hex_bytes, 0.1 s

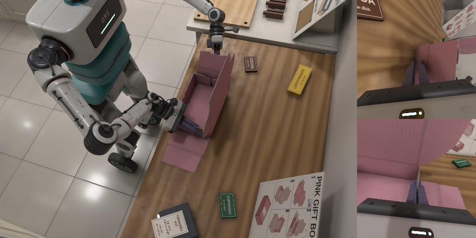R -13 1104 539, 76 57 -30, -38 3 -92, 3. L 64 1081 821, -4 60 -80, -3 -80 -60, 11. Base. Camera 1133, -9 87 48, 99 10 0

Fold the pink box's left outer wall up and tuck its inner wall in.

800800800800800800FFF800800800800800800E8D800800800
